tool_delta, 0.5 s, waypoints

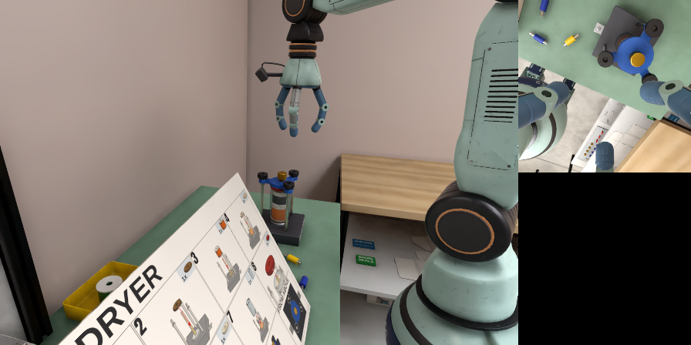R 93 138 690, 0 100 0, 30 0 95, 69, tips 0 -42 147, 37 21 147, -37 22 147. Base. Camera 448, 1 35 94, 100 -3 0

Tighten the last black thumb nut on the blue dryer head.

done
